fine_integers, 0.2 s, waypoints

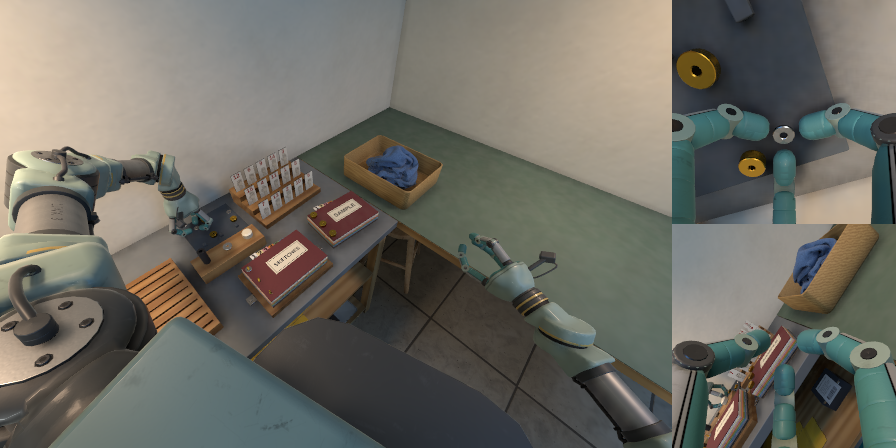R 587 -79 141, 64 77 -2, 6 -8 -99, 26, tips 0 -21 146, 18 10 146, -18 11 146. L 366 692 9, 0 1 -100, -98 19 0, 26, tips 0 21 133, 18 -11 132, -19 -10 133. Base. Head 28 48. Camera 94 38 647, 59 31 -75, 46 -89 0
58711,-7896,14134,-15585,4724,-6165,2598,0,-2097,14650,1803,1030,14630,-1813,1105,14624,36616,69204,871,-19996,24182,69,2636,0,2131,13306,1828,-1051,13236,-1850,-1025,13251,0,0,0,4828,8441

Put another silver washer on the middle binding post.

58719,-7949,14107,-15690,4820,-6183,2641,0,-2167,14594,1819,1027,14625,-1819,1120,14620,36627,69199,881,-20058,24250,-35,1254,0,1348,13233,1186,-716,13242,-1177,-683,13258,-3,0,-1,4655,8455
